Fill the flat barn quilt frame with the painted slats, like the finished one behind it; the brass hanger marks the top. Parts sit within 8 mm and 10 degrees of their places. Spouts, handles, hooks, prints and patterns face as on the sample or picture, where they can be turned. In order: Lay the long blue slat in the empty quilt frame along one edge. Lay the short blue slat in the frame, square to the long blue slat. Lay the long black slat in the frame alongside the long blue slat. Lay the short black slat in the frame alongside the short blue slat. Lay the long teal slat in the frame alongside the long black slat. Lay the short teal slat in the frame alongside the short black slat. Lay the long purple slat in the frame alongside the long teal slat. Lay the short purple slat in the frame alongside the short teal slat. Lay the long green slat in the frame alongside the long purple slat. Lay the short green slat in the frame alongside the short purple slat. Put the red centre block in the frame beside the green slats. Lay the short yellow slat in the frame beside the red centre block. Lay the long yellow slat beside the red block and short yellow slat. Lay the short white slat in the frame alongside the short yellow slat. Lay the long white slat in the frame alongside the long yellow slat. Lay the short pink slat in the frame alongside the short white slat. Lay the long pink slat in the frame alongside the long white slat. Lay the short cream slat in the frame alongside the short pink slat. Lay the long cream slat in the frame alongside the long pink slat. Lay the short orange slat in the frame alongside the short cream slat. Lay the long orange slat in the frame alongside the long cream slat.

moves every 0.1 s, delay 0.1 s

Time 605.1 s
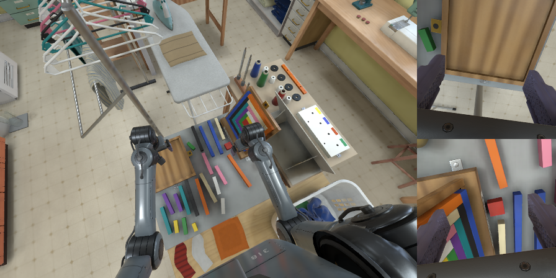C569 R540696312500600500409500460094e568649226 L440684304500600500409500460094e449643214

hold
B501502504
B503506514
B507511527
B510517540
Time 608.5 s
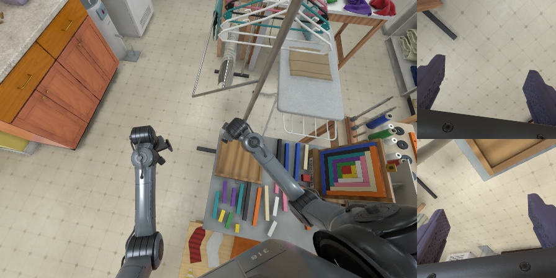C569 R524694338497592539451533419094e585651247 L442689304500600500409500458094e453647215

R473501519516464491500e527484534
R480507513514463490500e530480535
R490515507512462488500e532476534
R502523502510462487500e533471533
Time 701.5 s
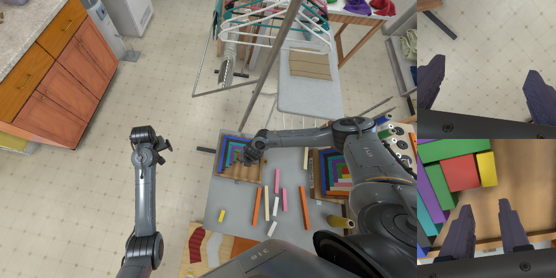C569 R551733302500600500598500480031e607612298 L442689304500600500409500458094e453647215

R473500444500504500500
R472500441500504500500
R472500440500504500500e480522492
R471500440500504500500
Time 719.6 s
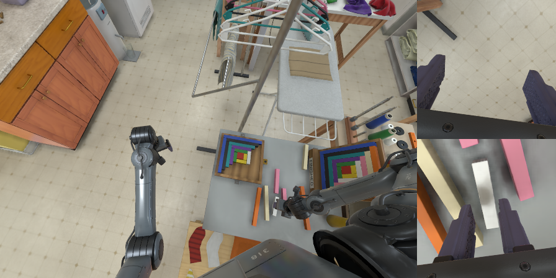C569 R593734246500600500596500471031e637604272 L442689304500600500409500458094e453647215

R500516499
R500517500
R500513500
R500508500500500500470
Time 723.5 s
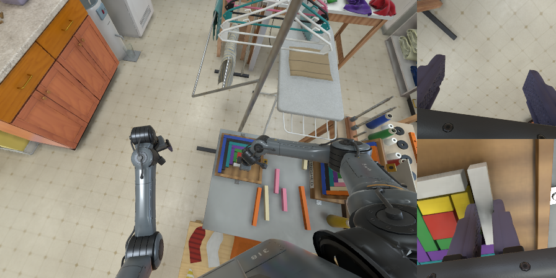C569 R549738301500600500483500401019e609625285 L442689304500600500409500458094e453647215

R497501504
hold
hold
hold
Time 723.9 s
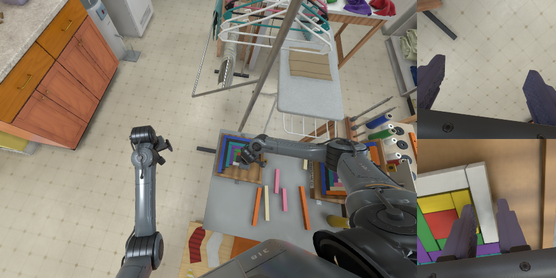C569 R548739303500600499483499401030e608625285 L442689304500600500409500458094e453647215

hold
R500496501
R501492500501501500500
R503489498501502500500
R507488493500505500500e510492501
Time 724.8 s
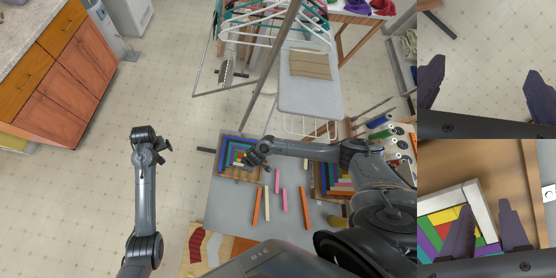C569 R555733297500600500466500406031e616620283 L442689304500600500409500458094e453647215

R551500458500536500500
R552500457500538500500
R553500455500540500500
R552500456500539500500
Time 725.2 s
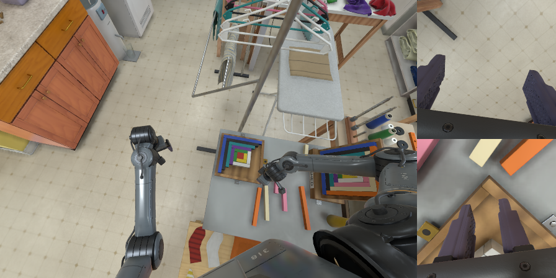C569 R577733280500600500422500437031e633610273 L442689304500600500409500458094e453647215

R549500458500536500500
R545500462500533500500
R536501470500527500500
R526502479501519500500
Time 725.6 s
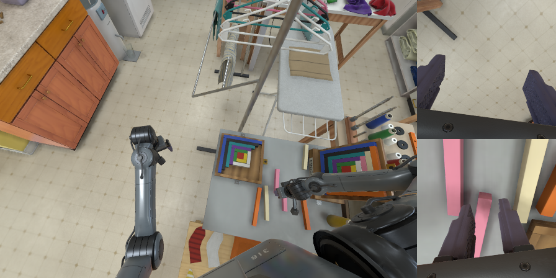C569 R598732261500600499401500489031e642599266 L442689304500600500409500458094e453647215

R515502488501511500500
R507501494500505500500
R502501498
hold
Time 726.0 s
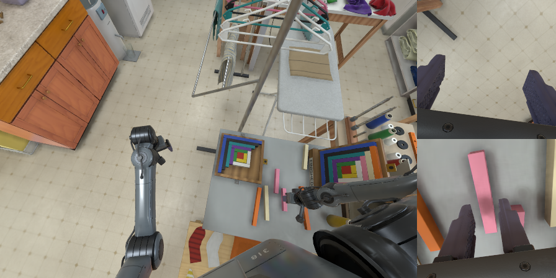C569 R606733255500600500400500509031e644596264 L442689304500600500409500458094e453647215

R500500499500500500500
hold
R500501500
R499506500
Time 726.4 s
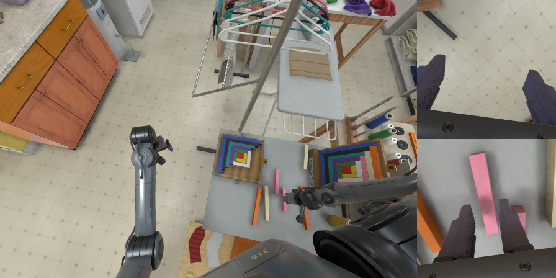C569 R607733255500600500400500509031e644596264 L442689304500600500409500458094e453647215

R499512499e496510500
R499517499
R499517500500501500500
R500513499
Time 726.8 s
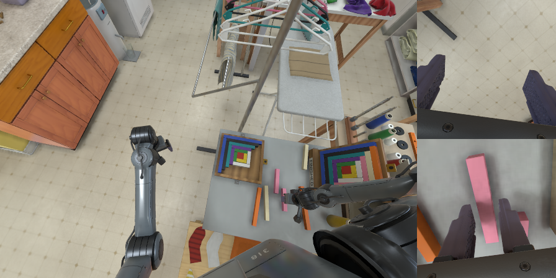C569 R606739255500600500400500509031e643601264 L442689304500600500409500458094e453647215

R500507500500500500470
R500503501
R500501500
hold
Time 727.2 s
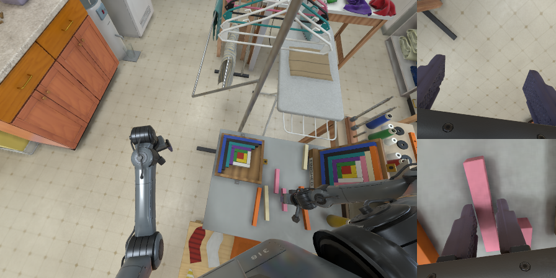C569 R606742255500600500400500509020e642604262 L442689304500600500409500458094e453647215

hold
R500500500
R500499500
R500493500
R500485500
R500479501
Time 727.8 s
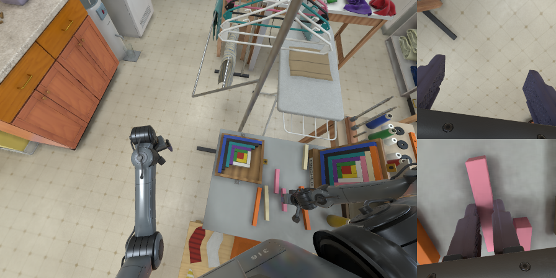C569 R606741254500600500400500509019e642603263 L442689304500600500409500458094e453647215

R498476503
R494480509
R488486517500501500500
R479493530
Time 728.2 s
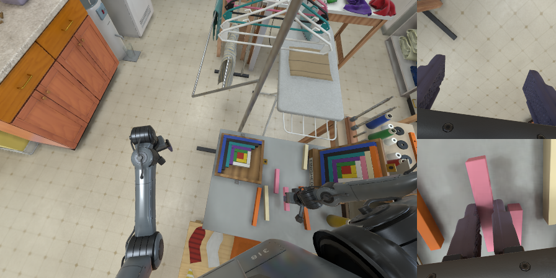C569 R605731256500600500400500509019e644595266 L442689304500600500409500458094e453647215

R472498542500502500500
R466500550
R462500554499502500500
R461501556500502500500
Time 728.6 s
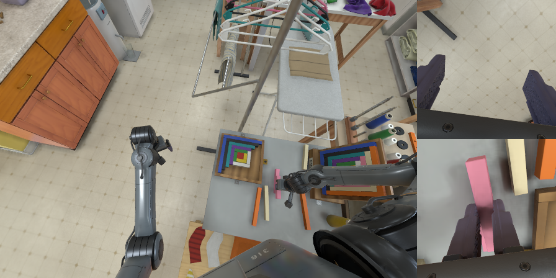C569 R593730273500600500401500512019e641599269 L442689304500600500409500458094e453647215

R462501556500502500500e475529517
R464501553500502500500
R466501551500502500500
R472503539500502500500
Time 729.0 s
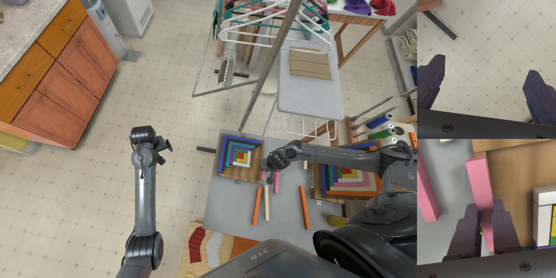C569 R576730297500600500401500515019e631611275 L442689304500600500409500458094e453647215

R479504529
R489504517
R495503508
hold
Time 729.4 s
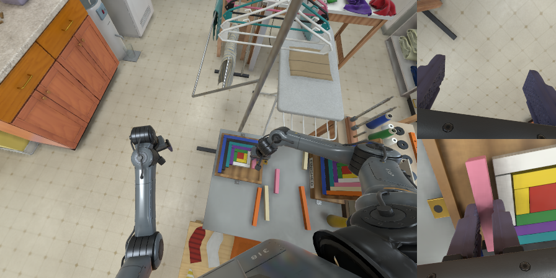C569 R567731311500600500401500517019e621619280 L442688304500600500409500458094e453647215

hold
hold
R500500500
R500501500
R500509500
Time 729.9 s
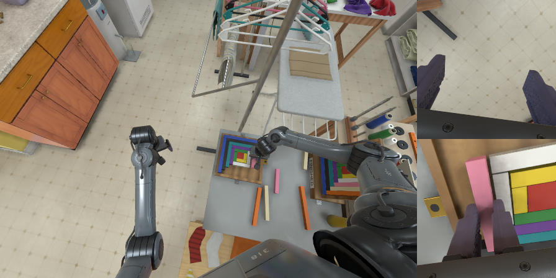C569 R566732311500600500401500517019e620620280 L442689304500600500409500458094e453647215

R499517499
R498516499
R499511501
R499506504
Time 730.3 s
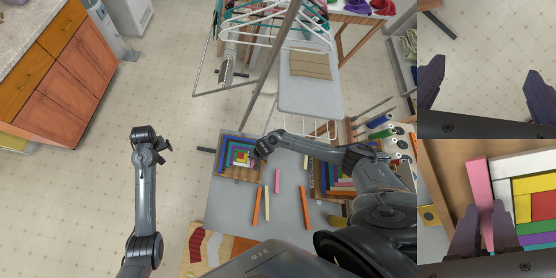C569 R566738311500600500401500517019e618622280 L442689304500600500409500458094e453647215

R497502505500500500512
R497500504
hold
hold
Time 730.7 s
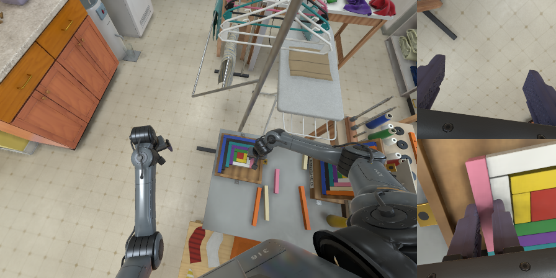C569 R565739312500600500401500517019e616624280 L442689304500600500409500458094e453647215

hold
hold
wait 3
R501500500
hold
